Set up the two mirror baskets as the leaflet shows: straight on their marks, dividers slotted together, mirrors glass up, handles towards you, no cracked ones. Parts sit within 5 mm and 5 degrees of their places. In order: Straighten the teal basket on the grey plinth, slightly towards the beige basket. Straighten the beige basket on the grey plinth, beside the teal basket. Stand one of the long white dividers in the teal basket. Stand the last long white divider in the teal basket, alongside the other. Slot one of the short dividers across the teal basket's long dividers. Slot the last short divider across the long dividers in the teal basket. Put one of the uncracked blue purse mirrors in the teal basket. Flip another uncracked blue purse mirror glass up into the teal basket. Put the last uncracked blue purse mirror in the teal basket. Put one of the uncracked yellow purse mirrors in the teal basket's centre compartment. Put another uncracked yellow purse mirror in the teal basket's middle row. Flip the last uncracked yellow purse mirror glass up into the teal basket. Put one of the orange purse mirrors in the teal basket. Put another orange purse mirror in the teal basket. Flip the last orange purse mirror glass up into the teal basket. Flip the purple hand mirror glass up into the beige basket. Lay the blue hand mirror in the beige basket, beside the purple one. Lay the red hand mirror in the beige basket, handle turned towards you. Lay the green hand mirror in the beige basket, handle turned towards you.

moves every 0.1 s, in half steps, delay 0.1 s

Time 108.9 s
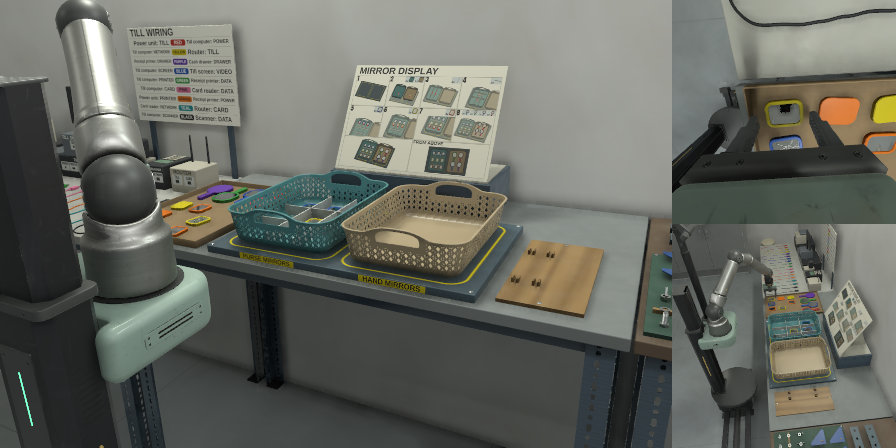C519 R367613614500600500546500589072e382495547

R498524501500502500500
R498526501
R498518501
R500510500
hold
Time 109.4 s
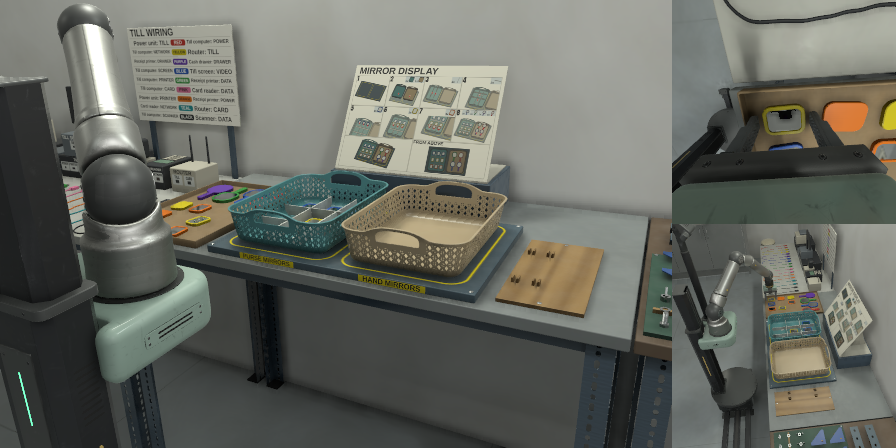C519 R367618614500600500547500588072e381498549

hold
hold
R500500500500500500483
hold
hold
hold
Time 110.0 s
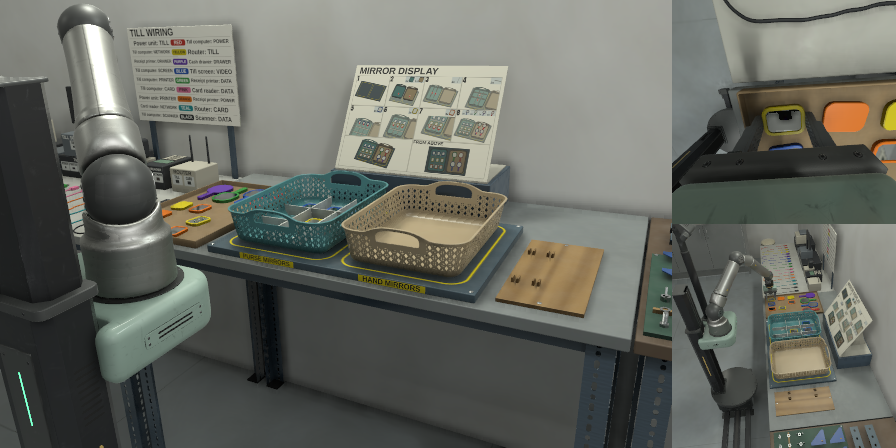C519 R367619614500600500547500588059e381498549

R500500500500500500495
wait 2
R504468499
R516440498
R551442493
R583462489
R598470486
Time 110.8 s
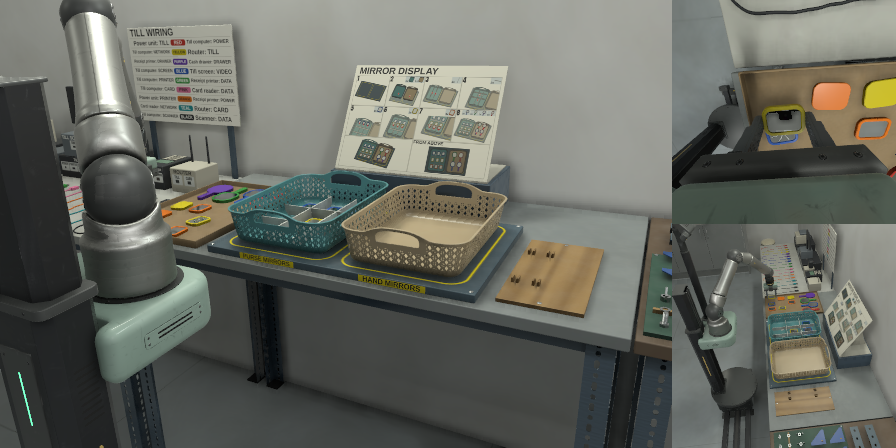C519 R375608613500600500547500588059e386492545

R600472485
R600474485e542476482
R603476485499502498500
R600474485
R601474486
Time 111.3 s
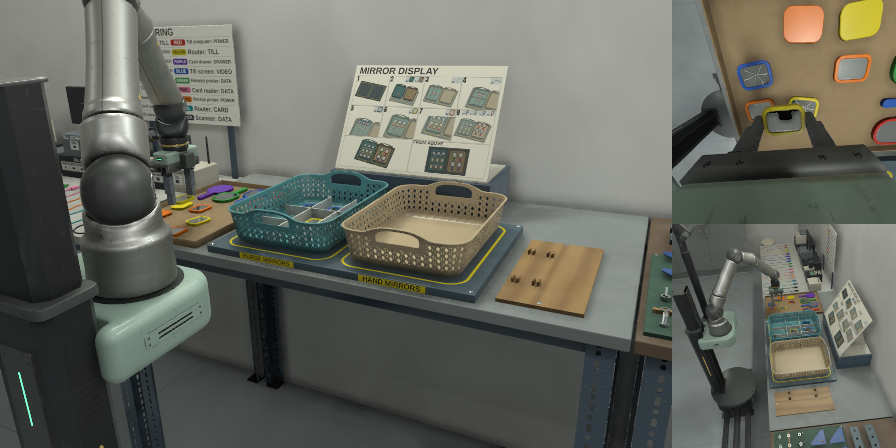C519 R403601608500600500548500588059e399484540

R603474485
R602476484
R600474485
R600476485
R601480486500502500500
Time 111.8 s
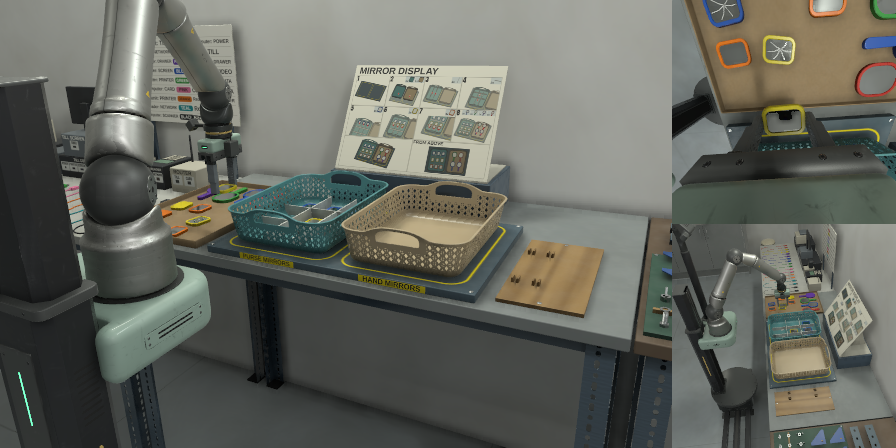C519 R431594604500600500548500588059e412480535

R603484485e533500498
R603494485
R600506485
R589534487
R571560489
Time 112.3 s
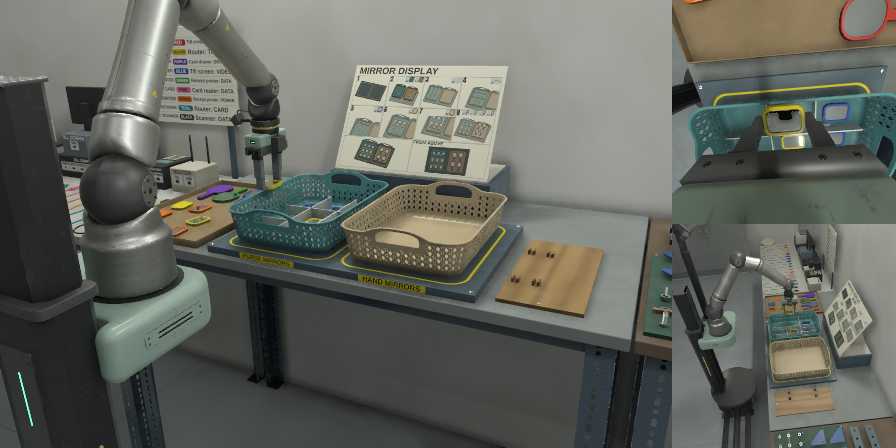C519 R462594599499600500548500588059e426482536

R541564495
R514554499
R502532499
hold
hold
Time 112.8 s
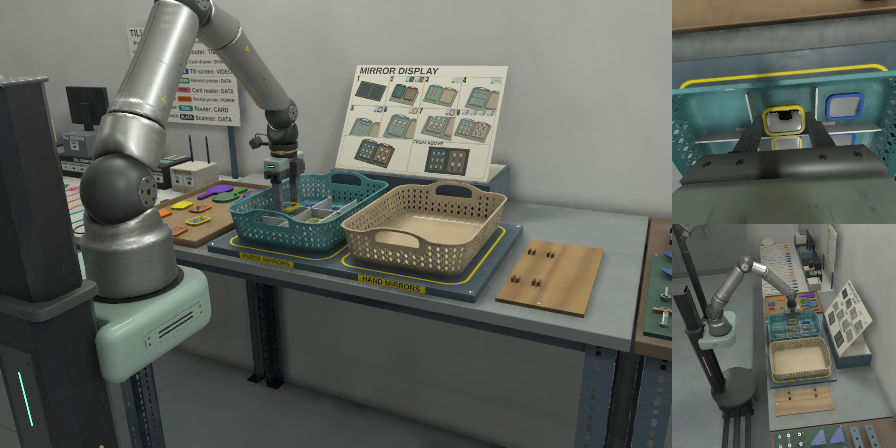C519 R467606599500600500548500588059e431487541

R498500501
hold
hold
R500522500
R498542501
R498542501
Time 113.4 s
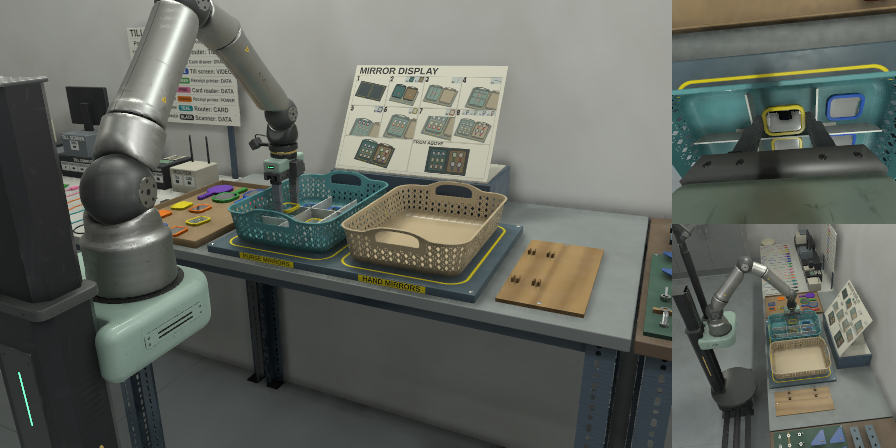C519 R467608599500600500548500588059e431488542

R499528498
R500514497
R500504500500500500510
R500500500500502500506
hold
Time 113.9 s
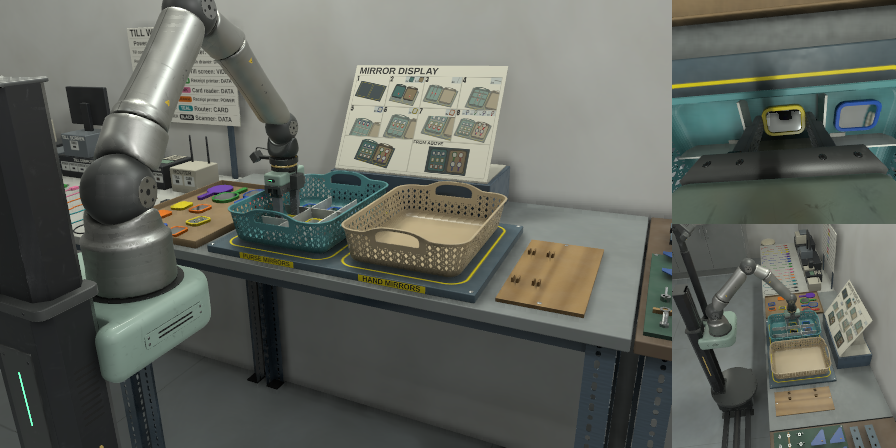C519 R467615599500600500548500588069e433491545

R500500500
hold
hold
hold
R500466500
R497430502500498500507
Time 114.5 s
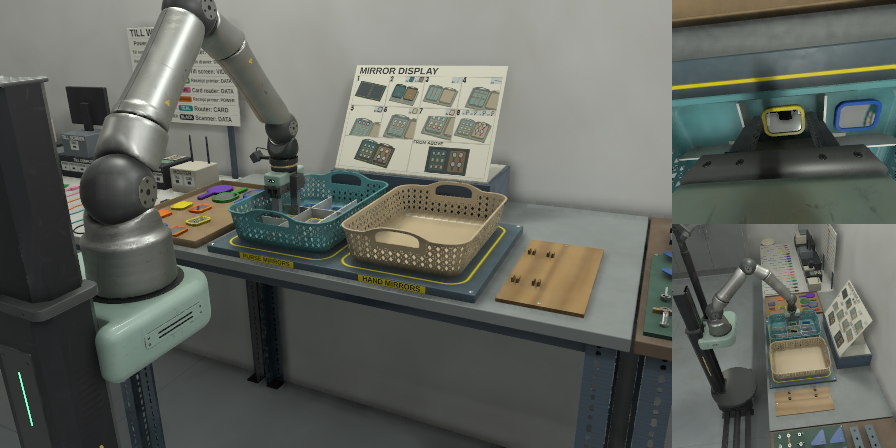C519 R467614599500600500549500587065e433491545

R483410510501500502500e473464465
R466412525503500508500e472468468
R442434539507500513500
R423464551508500514500
R410492560508500519500
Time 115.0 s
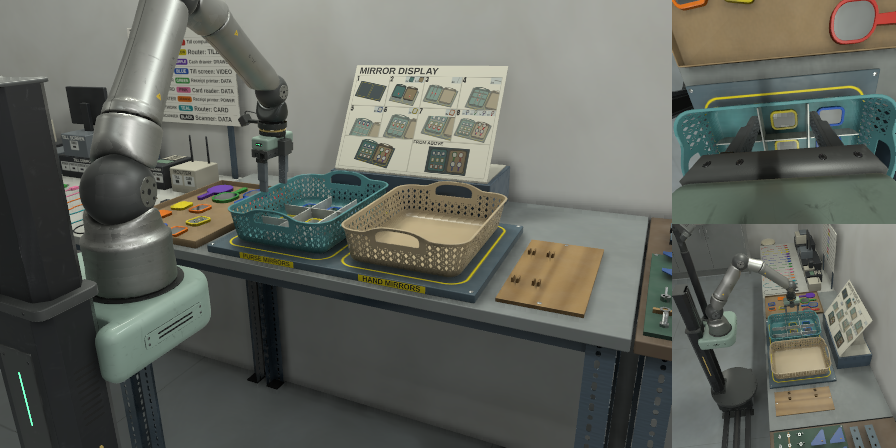C519 R457593605493600504549500587072e427483537

R407512562510502520500
R408522561510502517500
R407526559510500517500
R408524561511500519500
R411522561511502519500e493528532
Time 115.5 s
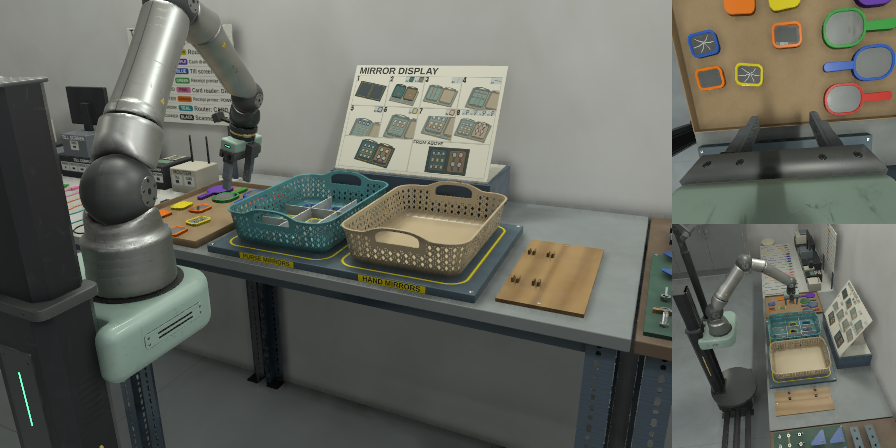C519 R428597624475596514549500587072e425489544

R408522561511502519500e490530534
R406524561511500519500
R410522560511500519500
R411522561511502519500
R408522561511502519500
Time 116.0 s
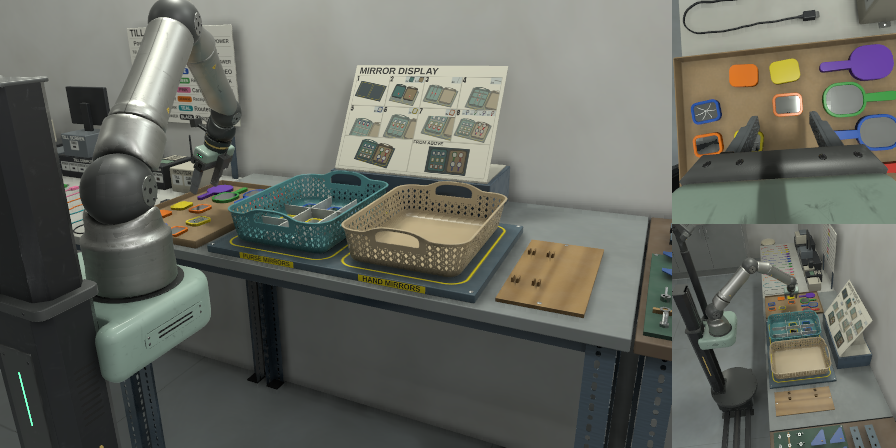C519 R405603639460589522550501587072e423496552

R413524558512500516500
R440534540508500511500
R469542522505500506500
R488528511
hold
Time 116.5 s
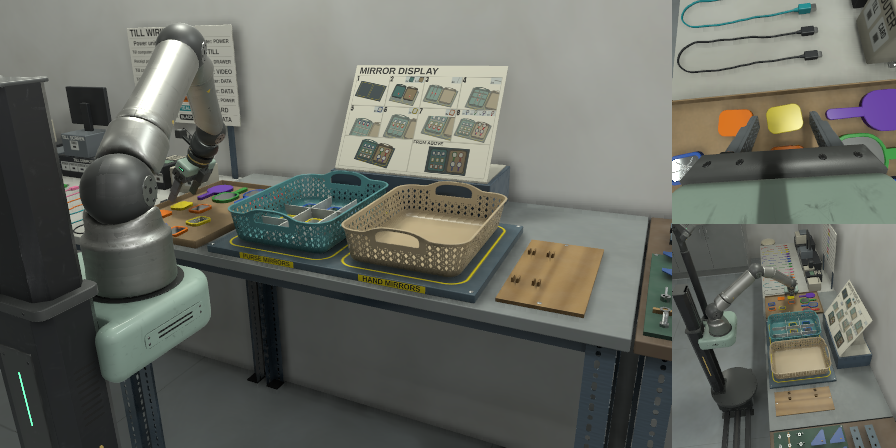C519 R389612650451582528550501587072e423508561

R500500500
hold
hold
hold
R502502499504498509500e520506500
R502502499510494517500
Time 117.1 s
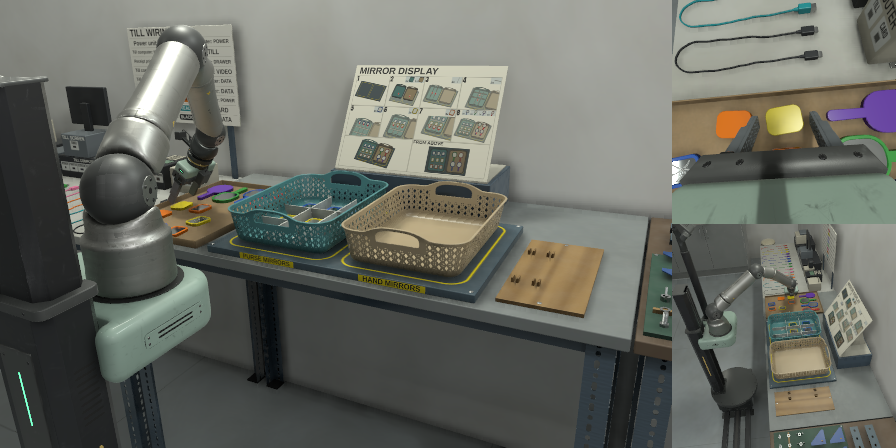C519 R388612651448580529549500587072e425510562

R504504499514490522500
R502504499513488525500
R503510500509490523500
R503514500507494517500
R502518499504498509500
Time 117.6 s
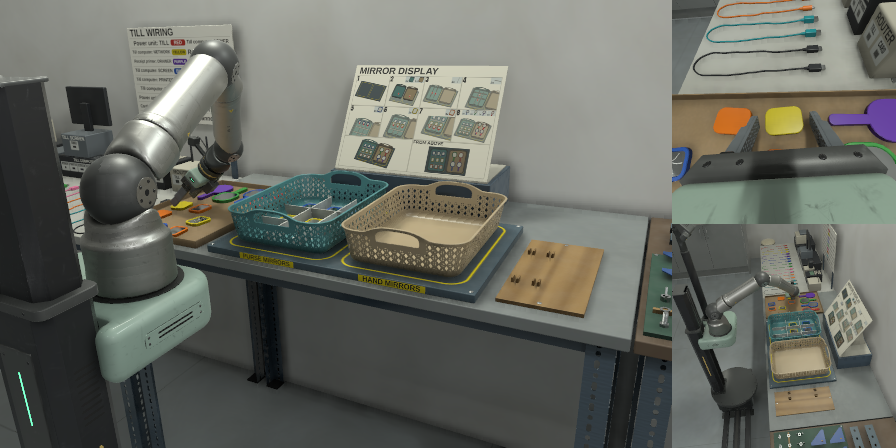C519 R389614650432566531542501591072e438517563

R502518499
R500512500
hold
R500500500
hold
R500500500500500500485
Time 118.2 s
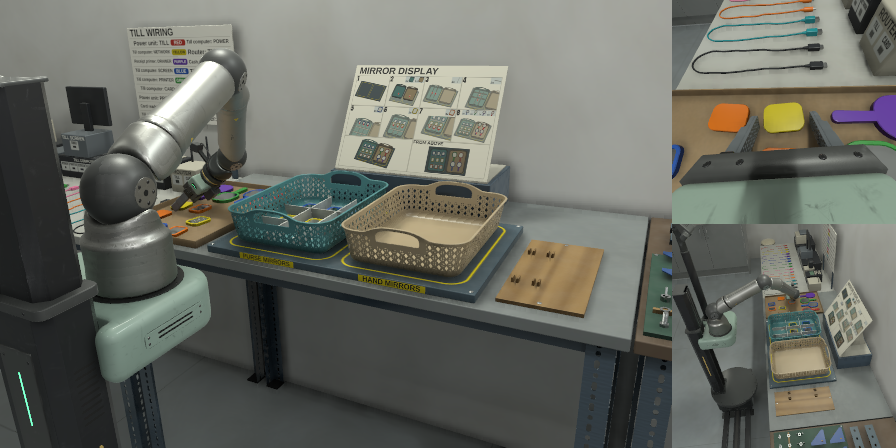C519 R389617650430564532541500591072e442521563

hold
hold
hold
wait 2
R503468498
R511438492499500496500
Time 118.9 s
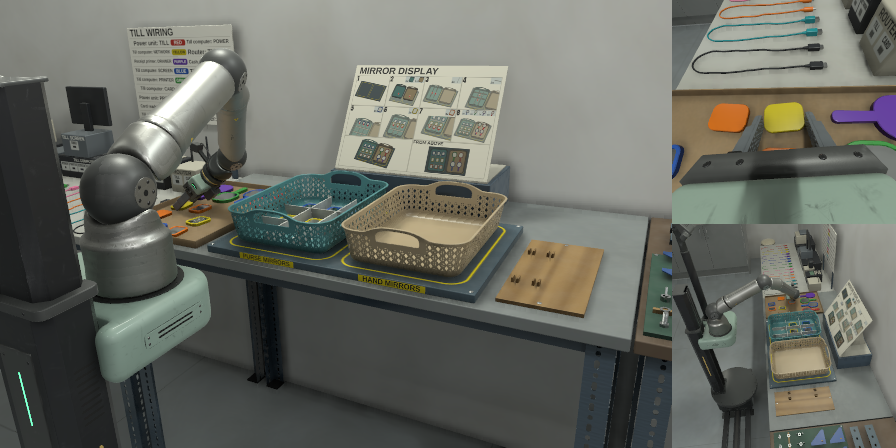C519 R389614650430564532541500591060e442519562

R540436474492500481500
R570454457485500469500
R586464448483502463500e452420461
R590470443481502460500e448430461
R591470442481500460500e453442465
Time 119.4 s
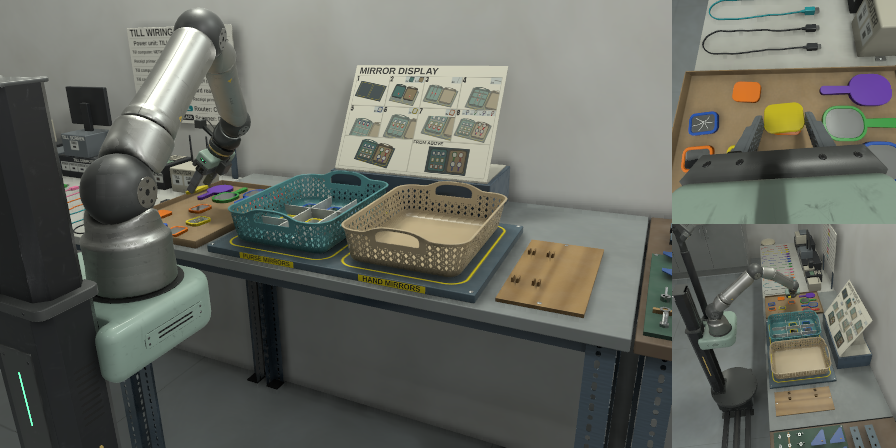C519 R405602640448582525543500590060e434502554

R594470442481502460500
R593470441481502460500
R593470441478502459500
R596468441478502459500
R594466442481502460500
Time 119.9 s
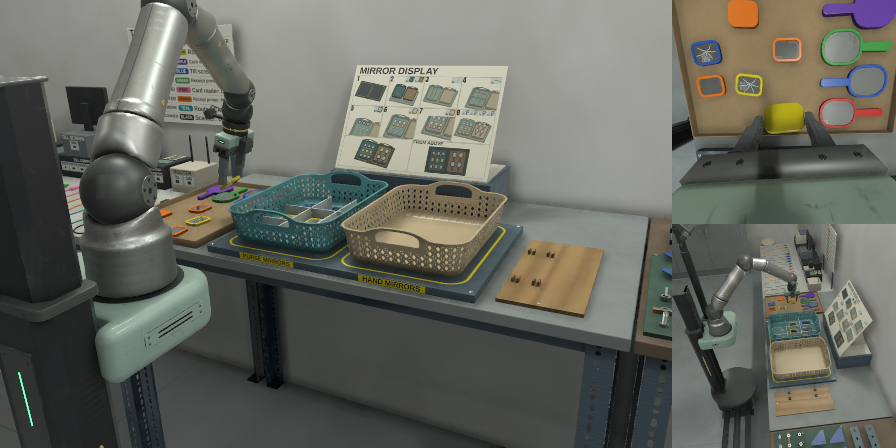C519 R431593624483598508544500590060e423489545

R596466441480502458500
R594468439478502459500
R593478441478502459500e470496497
R594492442478502459500e470504507
R594508442478502459500e477512516
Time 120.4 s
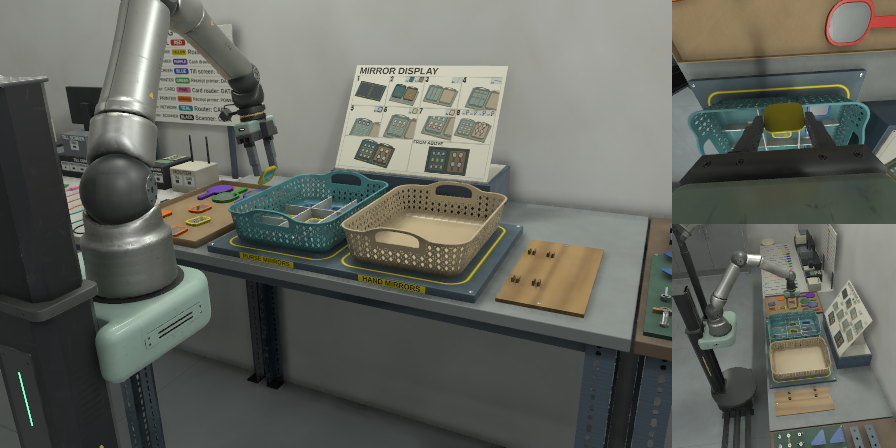C519 R457585608521597490546500589060e416484540

R594520439478502459500e479520522
R593524441479500461500e478526531
R591524442479500461500
R591522442478502459500
R591522442478502459500
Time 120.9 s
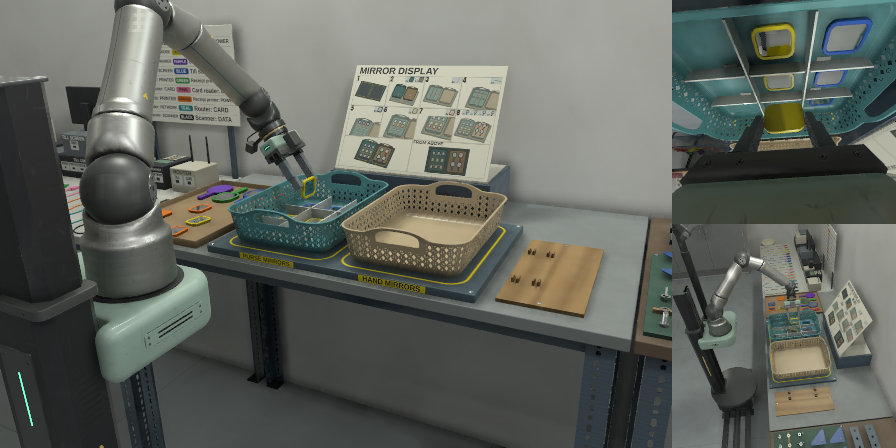C519 R485591589556577469548500588060e410491549

R590524443478502459500
R585526446479502464500
R558538463485500476500
R529546482492500486500
R510530493
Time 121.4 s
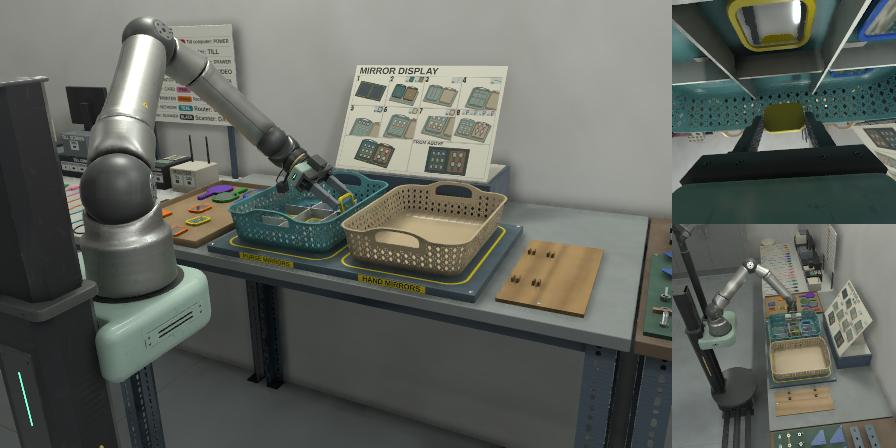C519 R503600578573554458549500587060e407508562

hold
hold
hold
R501524502e494522512
R500546503e497534520
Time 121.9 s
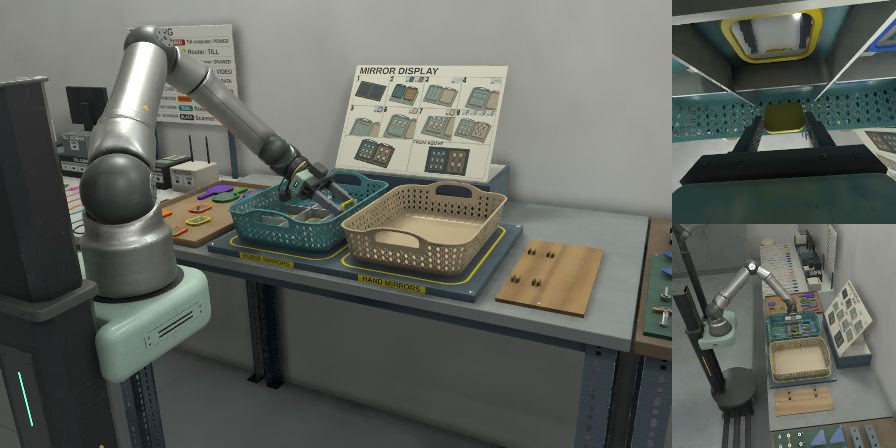C519 R504602578574553459549500587060e406509562

R495540504504500505500e507516510
R492522503507500513500
R486512508512498523500
R480514510517500534500
R481512508522500538500
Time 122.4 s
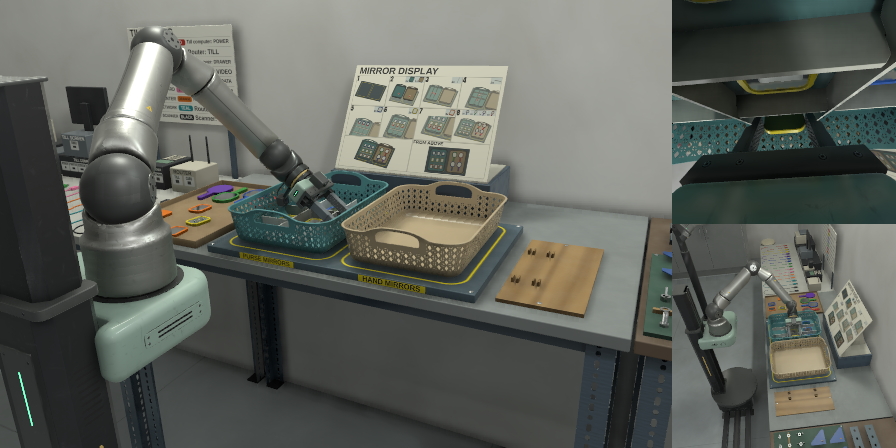C519 R501609580567565463549500587060e410509563

R483510510524500540500
R484510509522500541500
R487510507522500541500
R489510505522500541500
R492510506523500542500
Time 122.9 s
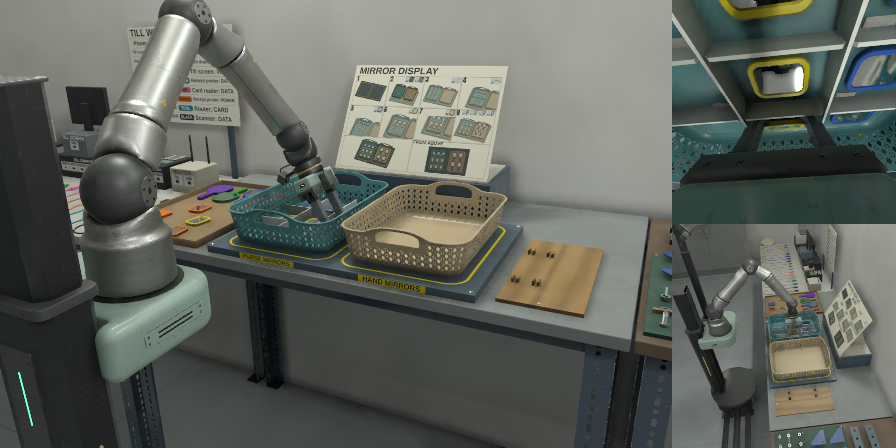C519 R497612582537590479549500587060e429495550

R495510504523500542500
R497510502522500538500
R496508501519500533500
R497506502514500527500
R498506501508500514500
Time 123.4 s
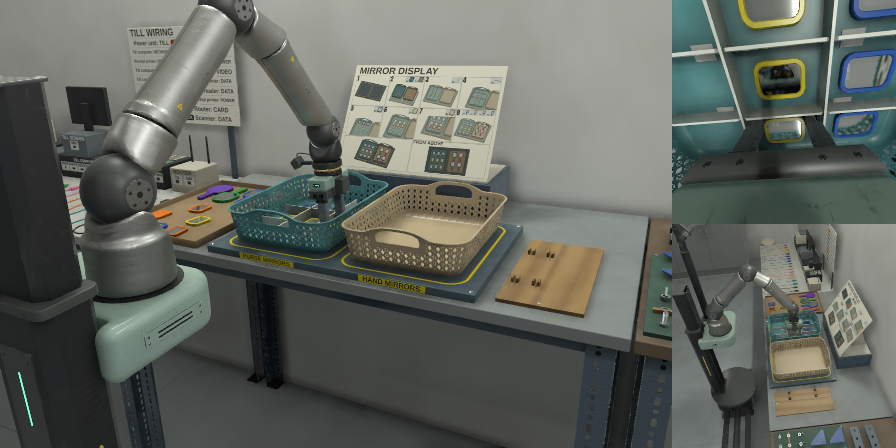C519 R495614583504600498549500587060e451491536

hold
hold
R500500500
hold
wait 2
R500500500500500500506
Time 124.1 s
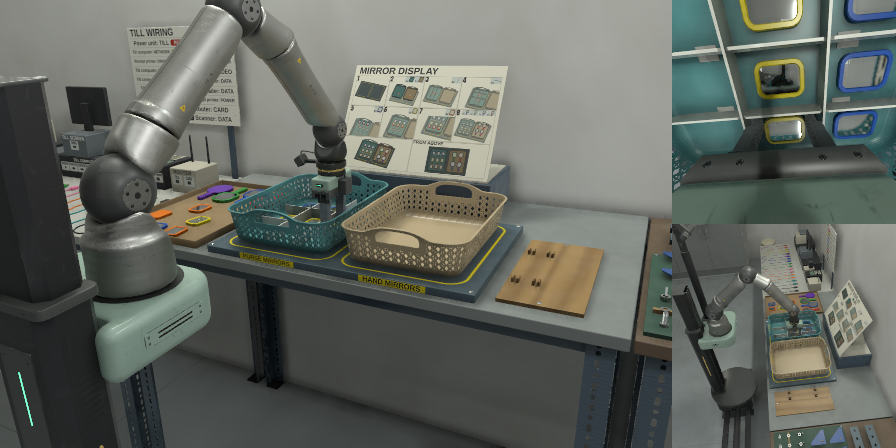C519 R495614583500600500549500587060e455491533

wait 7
R498502501
hold
hold
hold
R499470498
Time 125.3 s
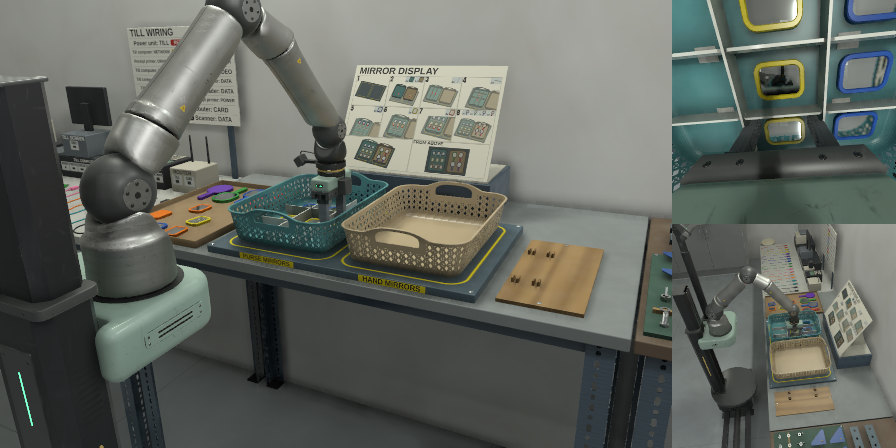C519 R495614583500600500549500587066e455491533

R492442499500500500507
R464438504
R431452510498498501500
R412462514
R405468515500498500500
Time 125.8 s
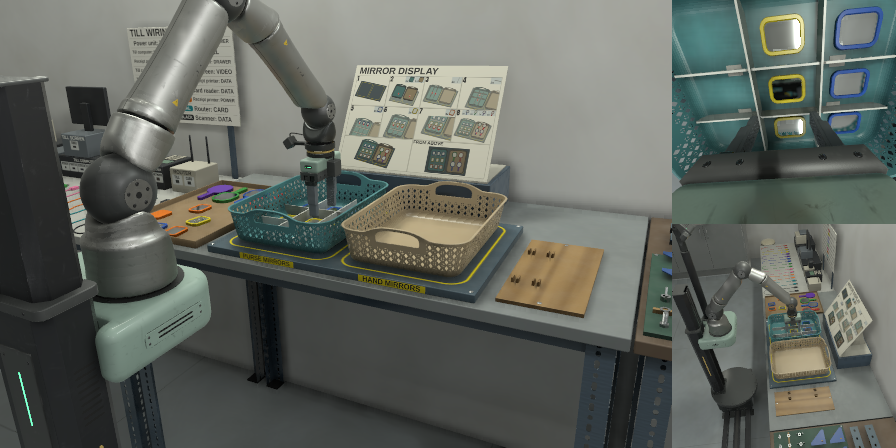C519 R487602584500600500548500588073e447484528

R402472514500496500500
R402472514
R402474514500498503500
R402476514500498503500
R402484514500496500500
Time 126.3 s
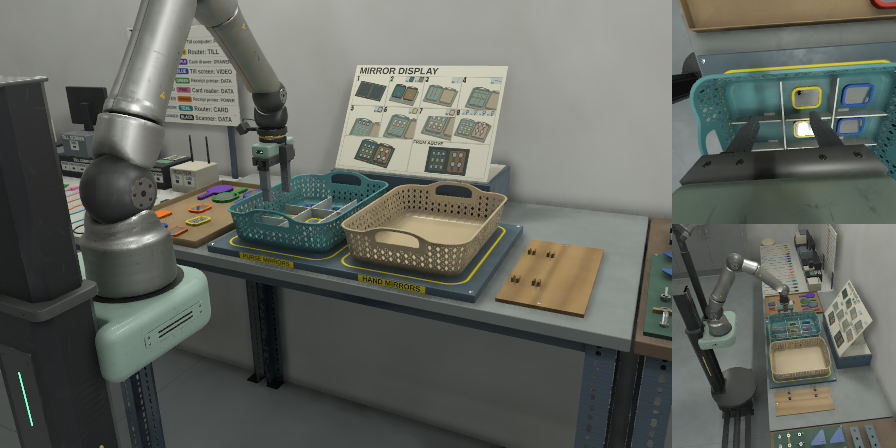C519 R460594588500600500546500589073e433476525

R399494514
R400510515500498500500
R402524514
R403534513498498501500
R406538513500496500500
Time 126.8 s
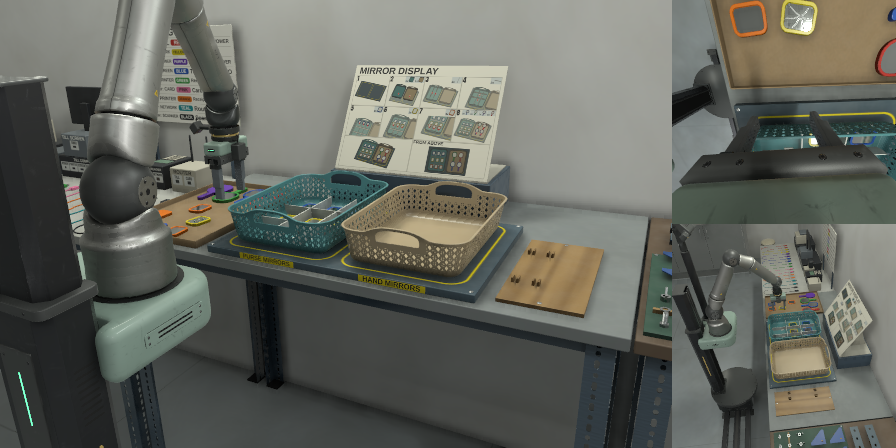C519 R432595592500600500544500590073e423475526

R406540513
R405538515501498502500e459518535
R406538513
R413540513500498500500
R440544509
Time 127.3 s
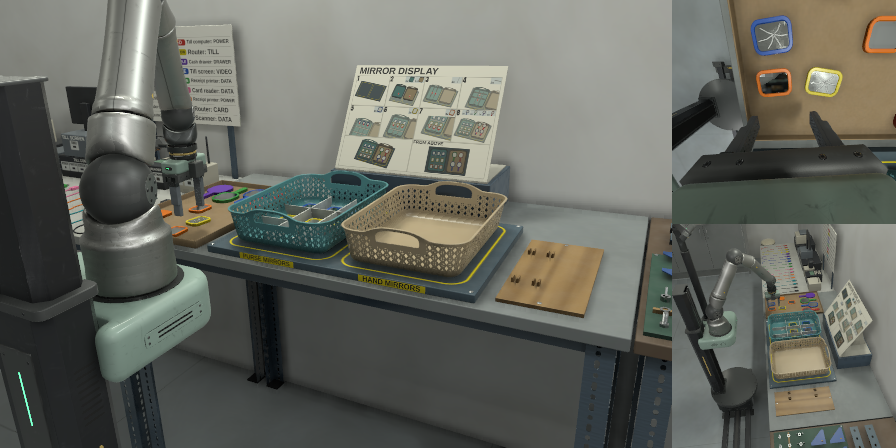C519 R403607596500600500542500591073e410481537

R469544505500498500500
R488528501
hold
hold
hold
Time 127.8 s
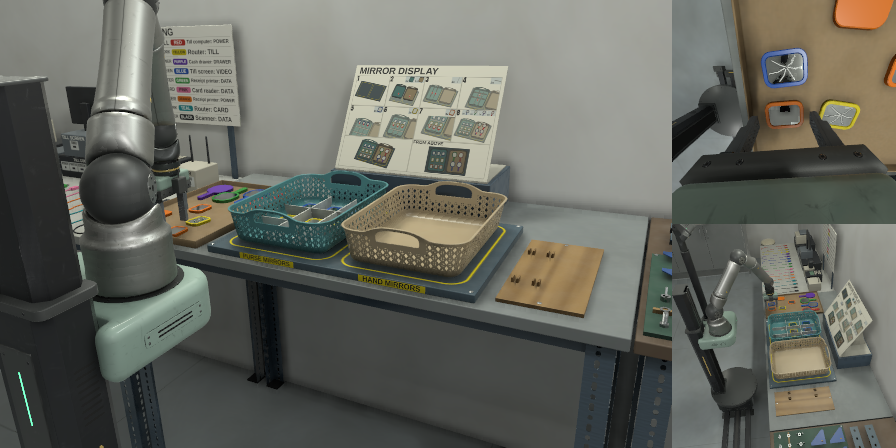C519 R396614597500600500541500591073e408484542

hold
R501512502
R501524502
R500524500
R500516500
